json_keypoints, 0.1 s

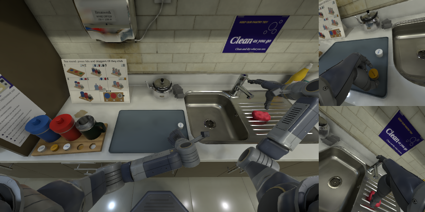R 540 -485 223, 21 0 -98, 98 1 21, 96, tips -12 -11 117, 26 138 102, 4 140 113, -16 134 108, -36 121 88. L 405 -121 30, 18 -30 -94, -86 -50 0, 29, tips 15 -16 124, 15 -77 125, 7 -44 74, -10 -40 66, -21 -39 59. Base. Head 0 49. Camera 112 -2 650, 66 0 -75, 0 -100 0
{"right": {"points": [514.8, -484.9, 340.2, 483.0, -485.3, 210.8, 596.5, -483.9, 234.9], "thumb": [-11.8, -11.2, 117.2], "index": [25.6, 138.3, 102.3], "middle": [4.4, 139.6, 113.4], "ring": [-15.7, 133.8, 108.2], "little": [-36.3, 121.0, 88.4]}, "left": {"points": [383.7, -85.3, 142.9, 383.5, -133.3, 30.3, 426.0, -108.7, 30.4], "thumb": [14.6, -16.1, 124.4], "index": [14.7, -76.8, 125.4], "middle": [6.6, -43.6, 73.8], "ring": [-9.7, -40.5, 65.6], "little": [-21.5, -39.4, 59.1]}, "base": [0.0, 0.0, 0.000], "head": [0.000, 0.851]}

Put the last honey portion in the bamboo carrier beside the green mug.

{"right": {"points": [514.7, -484.8, 340.2, 482.9, -485.2, 210.8, 596.4, -483.8, 234.9], "index": [25.4, 139.1, 101.8], "middle": [3.6, 139.5, 113.6], "ring": [-15.3, 133.1, 108.0], "little": [-36.2, 121.0, 88.5]}, "left": {"points": [383.5, -85.4, 143.4, 383.3, -133.4, 30.7, 425.7, -108.8, 30.8], "thumb": [14.7, -16.1, 124.4], "index": [14.7, -76.6, 125.4], "middle": [6.6, -43.6, 74.0], "ring": [-9.7, -40.7, 65.2], "little": [-21.3, -39.4, 58.4]}, "base": [0.0, -0.1, 0.000]}
